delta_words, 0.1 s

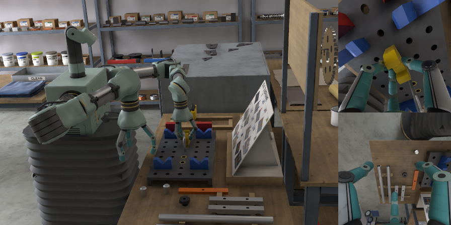R -155 606 1265, 0 100 0, 61 0 79, 104, tips 0 -60 146, 52 30 147, -52 30 147. L 19 791 1754, 5 100 -1, 99 -5 -14, 16, tips 0 25 146, 4 -10 142, -6 -10 141. Base. Camera 867, -2 35 94, 100 7 0

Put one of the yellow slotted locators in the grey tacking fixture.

R open 1t500500500i500500500m500500500 L right 1 down 2 tipaway 0 close 15t500473485i482518483m517516485 B500500500
